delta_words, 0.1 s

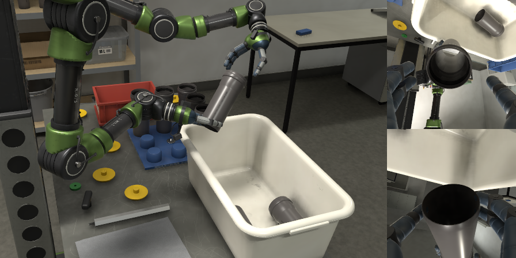R 85 724 1293, 81 43 41, -55 30 78, 67, tips 0 -43 145, 12 41 147, -12 42 147. L 191 575 1417, -46 68 -57, 74 -6 -67, 105, tips 0 61 145, 12 -61 147, -12 -60 146. Base. Camera 1038, 2 50 86, 100 -4 0

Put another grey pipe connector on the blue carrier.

R right 0 tipaway 0 close 15t500529494i500476496m500475496 L left 17 down 21 near 14 tipaway 0 close 8t500497500i500501500m500502500 B500500500
